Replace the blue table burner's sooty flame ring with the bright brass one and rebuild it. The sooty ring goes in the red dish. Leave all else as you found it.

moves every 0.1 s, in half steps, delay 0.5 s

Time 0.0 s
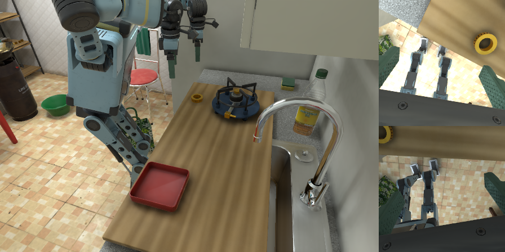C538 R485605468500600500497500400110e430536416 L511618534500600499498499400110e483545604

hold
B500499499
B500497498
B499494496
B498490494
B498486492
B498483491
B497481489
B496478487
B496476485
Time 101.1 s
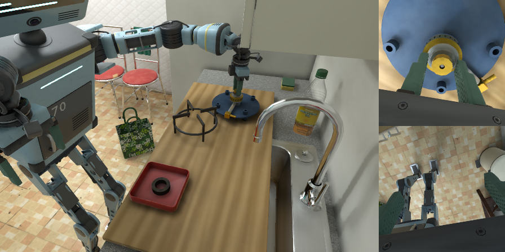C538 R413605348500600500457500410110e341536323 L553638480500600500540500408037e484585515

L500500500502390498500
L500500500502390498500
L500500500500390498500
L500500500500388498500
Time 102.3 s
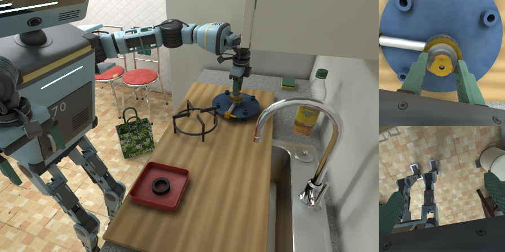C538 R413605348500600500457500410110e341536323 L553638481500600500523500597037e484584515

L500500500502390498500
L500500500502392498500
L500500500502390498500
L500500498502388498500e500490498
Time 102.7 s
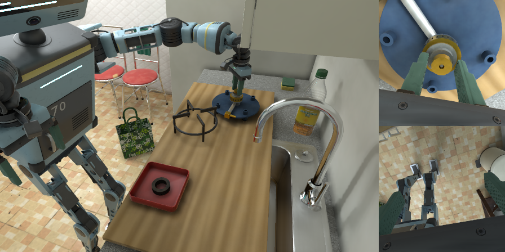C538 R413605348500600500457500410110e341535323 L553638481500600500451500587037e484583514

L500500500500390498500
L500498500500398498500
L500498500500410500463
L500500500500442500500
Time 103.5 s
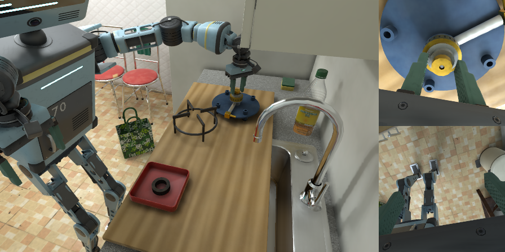C538 R413604348500600500457500410110e341536323 L553638480500600500415500447037e484581514

L500500500500542500500
L500500500500584500500
L500500500500602502500
L500500500498608502500
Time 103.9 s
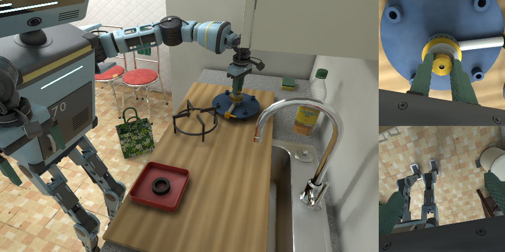C538 R413605348500600500457500410110e341536323 L553638480500600500427500432024e484581514

L500500500498610502500
L500500500498610502500
L500502500499610504500
L500502500501612504500
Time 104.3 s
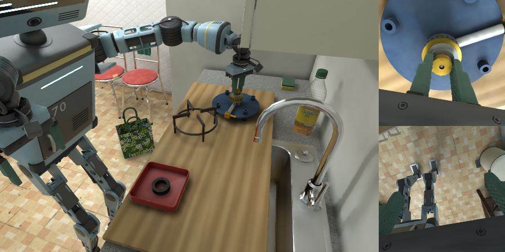C538 R413605348500600500457500410110e341536323 L553638480500600500406500466024e484582514

L500502500500610502500e500498498
L500500500500610502500
L500502500501612504500
L500502500501612504500
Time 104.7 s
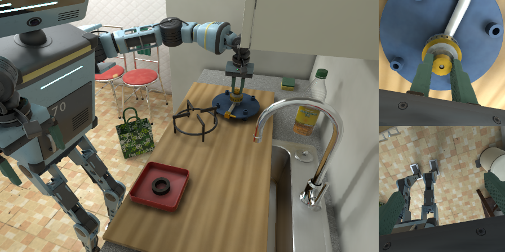C538 R413605348500600500457500410110e341536323 L553638480501600500412501547024e484583514

L500502500500612502500
L500502500498610502500
L500502500499610504500
L500502500498610502500
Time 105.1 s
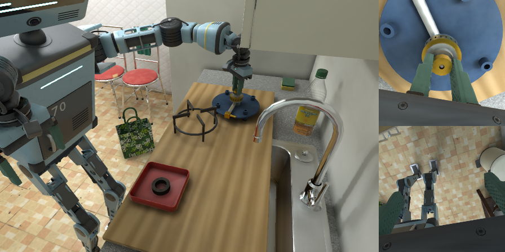C538 R413605348500600500457500410110e341535323 L553638480500600500486500599024e484583514

L500502500498610502500
L500502500498610502500
L500502500498612502500
L500502500499612504500e499498496
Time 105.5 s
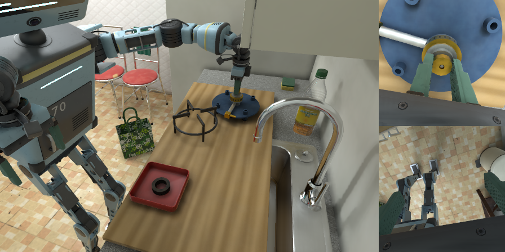C538 R413605348500600500457500410110e341535323 L553638481500600500555500583024e484584514

L500502500499610504500
L500500500499610504500
L500500500501610504500
L500502500501610504500
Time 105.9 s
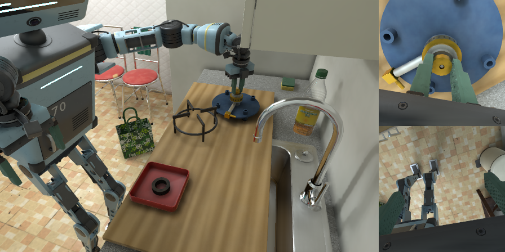C538 R413605348500600500457500410110e341535323 L553638481501600500599499515024e484585515

L500502500501610504500
L500502500500610502500
L498502500500606502500
L498500500500596502513
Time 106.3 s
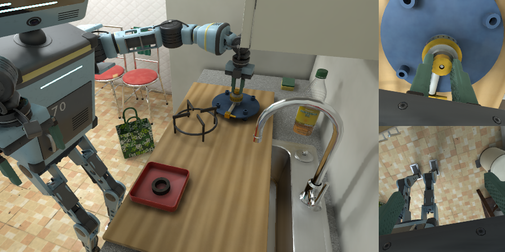C538 R413605348500600500457500410110e341535323 L553638481501600500577499437024e484585515

L498500500501560504500
L500500500
hold
hold
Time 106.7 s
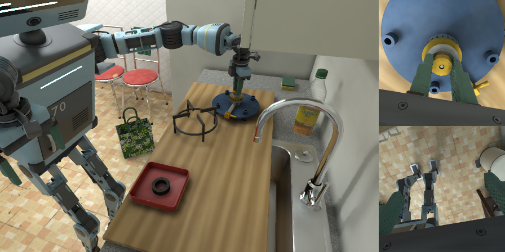C538 R413605348500600500457500410110e341535323 L554638480501600500506500400024e484585515

hold
L500500500500464498500
L500500500500428498500
L500500500500406498500e500492500
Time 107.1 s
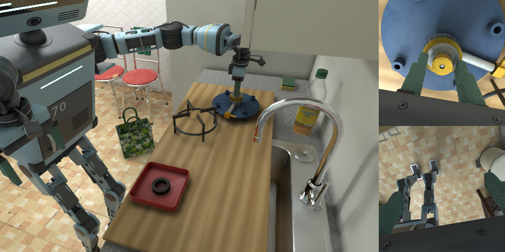C538 R413605348500600500457500410110e341535323 L553638481500600500470500404037e484586514

L500500500502396498500
L500498500502390498500
L500502500500390500500
L500500500500390498500
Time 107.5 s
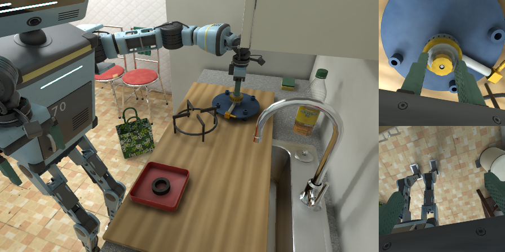C538 R413605348500600500457500410110e341535323 L553638481500600500505500400037e484586515

L500500500502390498500
L500500500502390498500
L500500500502390498500
L500500500500390498500e502492500
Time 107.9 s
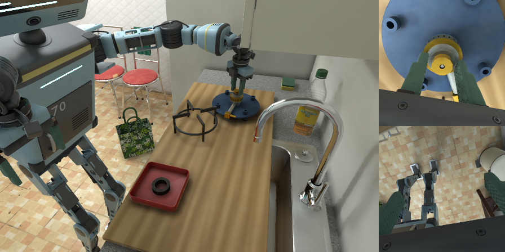C538 R413605348500600500457500410110e341535323 L553638481500600500570500429037e484585514

L500500500500390498500
L500500500502390498500
L500498500502390498500
L500498500500404498500
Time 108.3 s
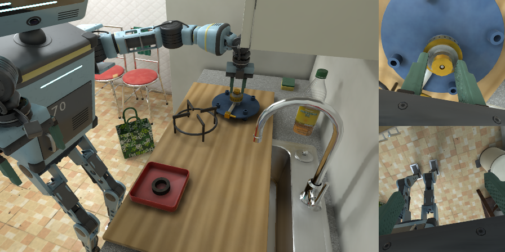C538 R413605348500600500457500410110e341535323 L553638481500600500599500514037e484585514

L500500500500420500480
L500500500500450500500
L500500500500480500500
L500500500
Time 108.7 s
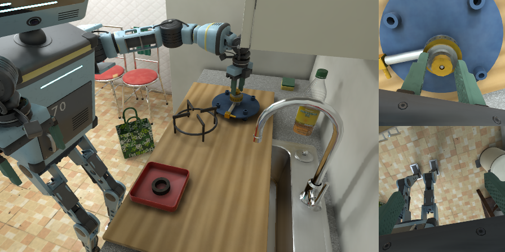C538 R413605348500600500457500410110e341535323 L553638481500600500565500576037e484584514

hold
hold
hold
hold
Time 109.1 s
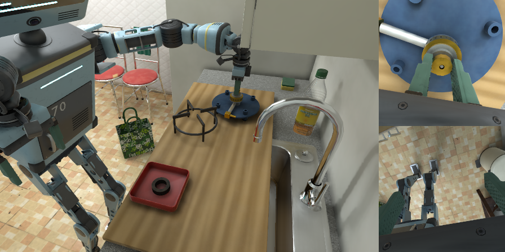C538 R413605348500600500457500410110e341535323 L553638481500600500530500596026e484584514

L500500500500540500500
L500500500500582500500
L500500500500602502500
L500500500500608502500
L500500500498610502500
L500500500498610502500
L500502500498610502500e500496500
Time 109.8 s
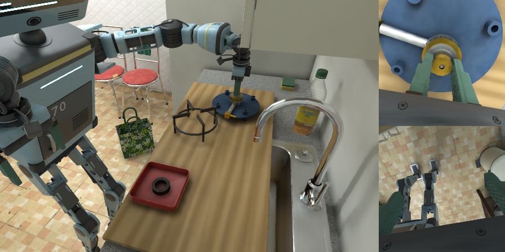C538 R413605348500600500457500410110e341535323 L553638481500600500549500587025e484584515

L500502500499610504500
L500502500501604504500
L500500500500598502500
L500500500498576502500
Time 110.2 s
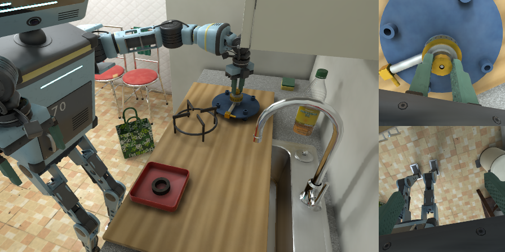C538 R413605348500600500457500410110e341535323 L553638481500600500597500525025e484585515

L500500500500554502500
L500500500500548502500
L500500500500554502500
L500500500500556502500
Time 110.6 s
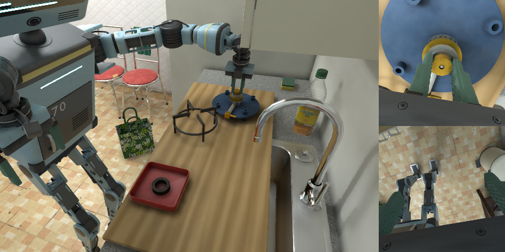C538 R413605348500600500457500410110e341535323 L554638481501600500580500440025e484585515

L500500500500554500500
L500500500500478500500
hold
hold
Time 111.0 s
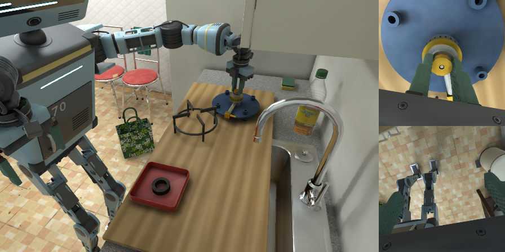C538 R413605348500600500457500410110e341535323 L554638481500600500554500416025e484585514

L500500500500500500490
hold
L500500500500510500500
L500500500500526500500
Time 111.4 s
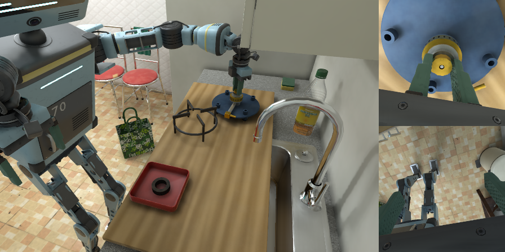C538 R413605348500600500457500410110e341535323 L554638481500600500549500413025e484585514

L500500500500538500500
L500500500500540500500
L500500500500530500500
hold
hold
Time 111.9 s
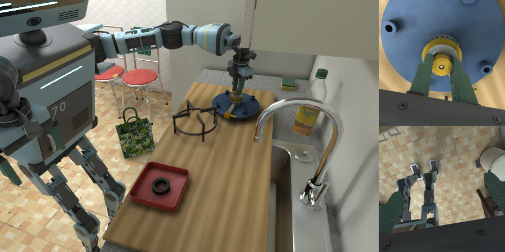C538 R413605348500600500457500410110e341535323 L554638481500600500545500411024e484585514

L500500500500504502513
hold
L498500500500504500500
hold
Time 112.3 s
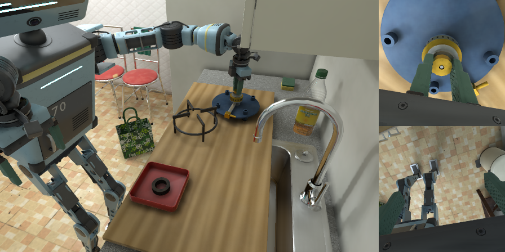C538 R413605348500600500457500410110e341535323 L554638481500600500525499403024e484585515

L500498500
L502490500
L500482500
L500476500
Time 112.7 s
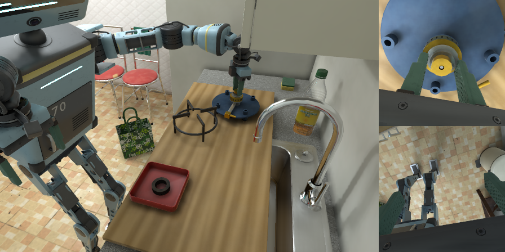C538 R413605348500600500457500410110e341535323 L554638480500600500524500403037e484586514

L498474500500500500493
L489478493
L478486485500498500500
L457490470
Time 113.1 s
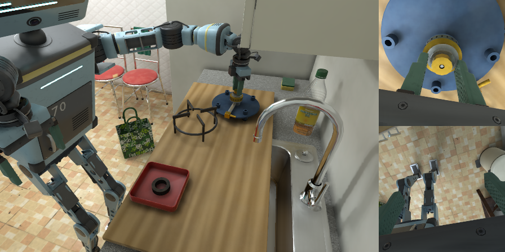C538 R413605348500600500457500410110e341535323 L554636480500600499523499403037e484585514

L438494458500496500500
L425498452500496500500
L422502448500496500500e490490528
L422504446500496500500
